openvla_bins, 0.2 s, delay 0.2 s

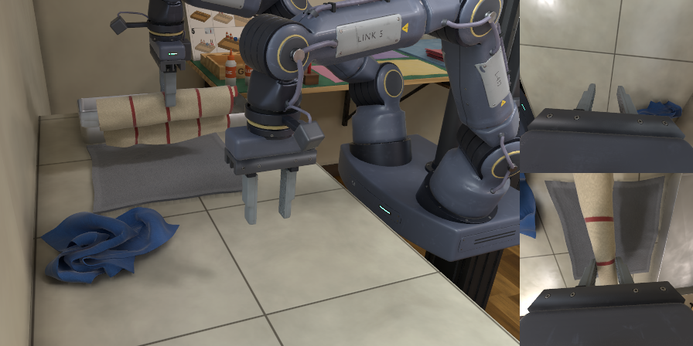R -186 -156 991, -7 85 52, -36 -51 78, 33. L 11 52 672, -3 89 45, -93 14 -34, 40. Base. Camera 480, 3 -90 -44

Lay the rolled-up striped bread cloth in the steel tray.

128 128 128 128 128 128 69 128 128 128 128 128 128 92 128 121 128
